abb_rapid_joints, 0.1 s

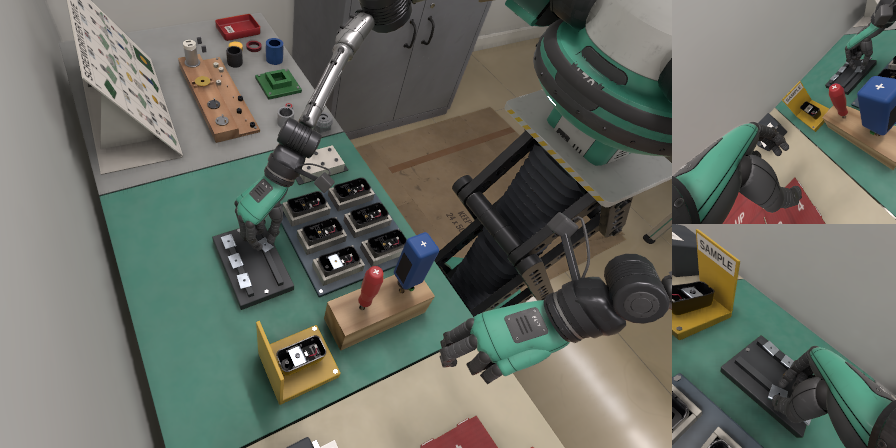R joints 64 37 -89 74 52 -32 45, 599 -140 827, -3 16 -99, 98 19 0, 4, tips 15 33 125, 16 60 126, 7 44 74, -10 40 66, -21 39 59. L joints 109 82 -122 128 57 -46 45, 439 247 998, -1 -3 -100, -97 26 0, 54, tips 15 -12 124, 23 -81 125, 6 -81 126, -10 -40 66, -21 -40 59. Torso joints 348. Base. Camera 775 337 1584, -35 -49 -80, -89 45 11
T_ROB_R: MoveAbsJ [63.6,37.4,-89.1,73.6,51.9,-32.2,45.2], vmax, fine, tool0;
T_ROB_R: g_MoveTo 4.0;
T_ROB_R: Set_thumb [15.3,33.2,124.7];
T_ROB_R: Set_index [15.5,60.4,125.7];
T_ROB_R: Set_middle [6.5,43.9,74.0];
T_ROB_R: Set_ring [-9.8,39.9,66.1];
T_ROB_R: Set_little [-21.1,38.9,59.5];
T_ROB_L: MoveAbsJ [109.1,81.7,-122.0,128.4,57.4,-45.8,44.8], vmax, fine, tool0;
T_ROB_L: g_MoveTo 53.8;
T_ROB_L: Set_thumb [15.1,-12.2,124.3];
T_ROB_L: Set_index [23.5,-80.9,125.1];
T_ROB_L: Set_middle [6.1,-81.1,125.5];
T_ROB_L: Set_ring [-9.8,-39.9,66.1];
T_ROB_L: Set_little [-21.0,-39.5,59.5];
Set_torso [347.8];
Set_base [0.0,0.0,0.0];

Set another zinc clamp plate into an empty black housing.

T_ROB_R: g_MoveTo 0.0;
T_ROB_R: Set_thumb [15.3,39.2,124.7];
T_ROB_R: Set_index [16.5,54.4,125.7];
T_ROB_R: Set_middle [6.5,43.9,74.1];
T_ROB_R: Set_ring [-9.8,39.9,65.8];
T_ROB_R: Set_little [-20.9,38.8,59.5];
T_ROB_L: g_MoveTo 53.9;
T_ROB_L: Set_thumb [15.1,-11.7,124.3];
T_ROB_L: Set_index [23.5,-81.1,125.1];
T_ROB_L: Set_little [-20.7,-39.5,59.6];
Set_base [0.1,-0.1,0.0];
